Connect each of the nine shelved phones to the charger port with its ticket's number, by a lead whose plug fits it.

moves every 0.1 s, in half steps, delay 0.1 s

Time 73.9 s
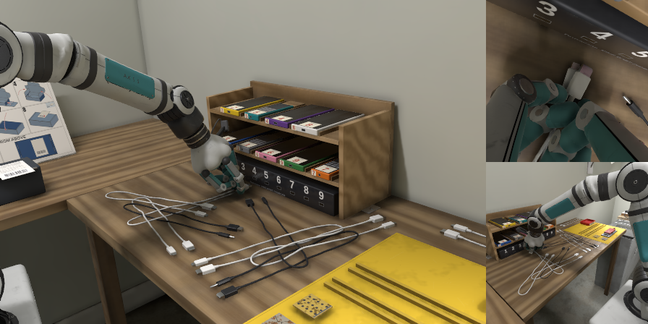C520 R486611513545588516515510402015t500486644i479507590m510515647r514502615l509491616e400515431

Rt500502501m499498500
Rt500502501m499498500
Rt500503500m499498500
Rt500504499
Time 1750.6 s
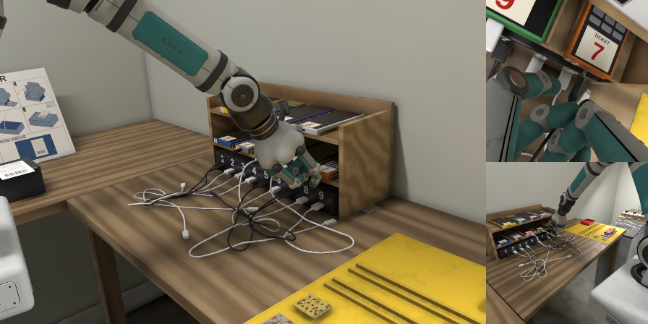C520 R524594476548584526527514405022t500477646i479507590m512516647r513502615l510491615e417483427

R497496494495492497500
R496496495497494498500t500501499l502504496
Rt500501499r499496496
R501498498t500501499
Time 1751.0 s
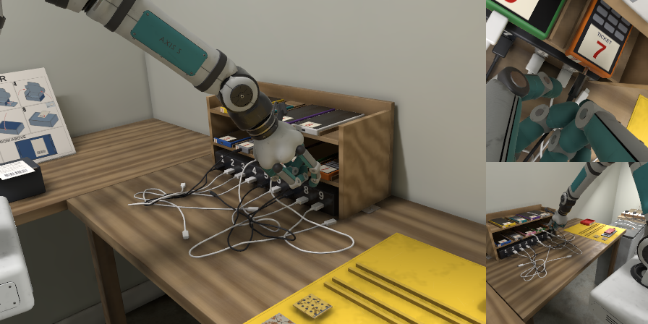C520 R524593476548584526531512406021t500479644i479507590m512516647r513502615l510491616e417482426

Rt500501499
Rt500502502m498498500
Rt500502502
hold
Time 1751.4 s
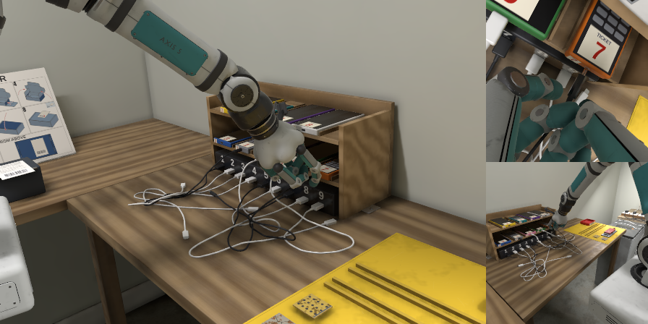C520 R524593476548584526531512406019t500480645i479507590m511515647r513503615l510491616e417483426

Rt500502501m499498500
Rt500502501m499498500
Rt500502501m499498500
Rt500502501m499498500
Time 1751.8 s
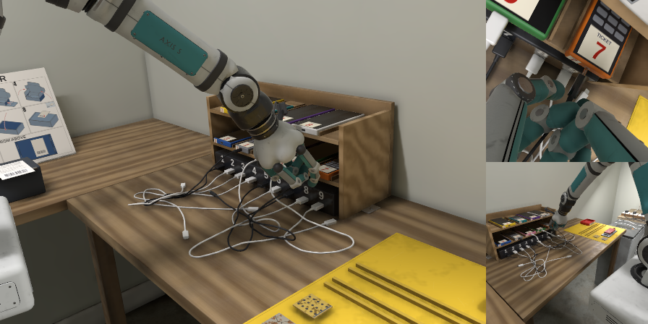C520 R524593476548584526531512406015t500483646i479507590m509513647r513503615l510491616e417483426

Rt500503501m499498500
Rt500504500m498498500
Rt500506499
Rt500507497m498498500
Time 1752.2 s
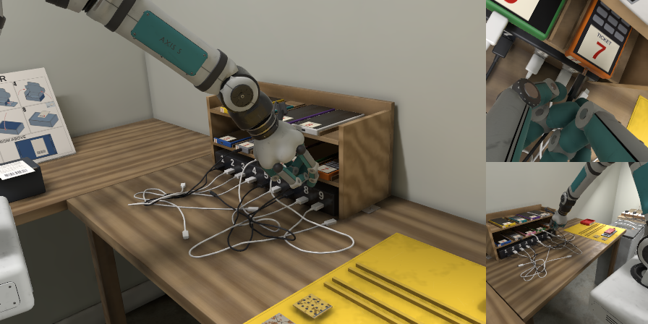C520 R524593476548584526531512406011t500487647i479507590m508511647r513503615l510491616e417483426

Rt500508497
Rt500507496m498498499
Rt500506497m498497499
Rt500507496
